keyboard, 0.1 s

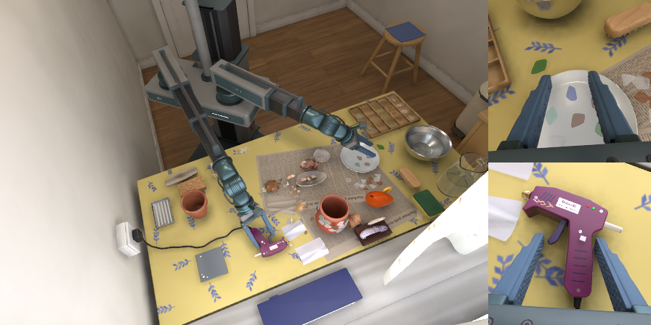R -34 1011 361, 36 80 -49, -81 0 -59, 62. L 414 971 702, 78 63 -5, -6 0 -100, 45. Camera 1031, -9 82 57, 99 11 0

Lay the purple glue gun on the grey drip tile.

R> a6 w4 L> f6 j2 x5
